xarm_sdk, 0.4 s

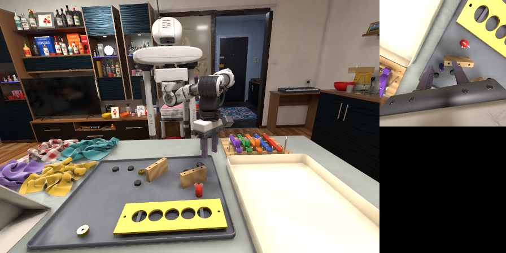R 813 37 130, -1 0 -100, 52 -85 -1, 44. Base. Camera 1324 -146 411, -92 21 -33, 23 97 -4
arm.set_servo_cartesian([812.9, 36.6, 129.7, -179.7, 0.5, 31.5])
arm.set_gripper_position(344)
base.move(0.0, 0.0, 0.0)

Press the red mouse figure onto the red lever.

arm.set_servo_cartesian([857.2, -19.6, 102.1, -179.9, 0.1, 31.5])
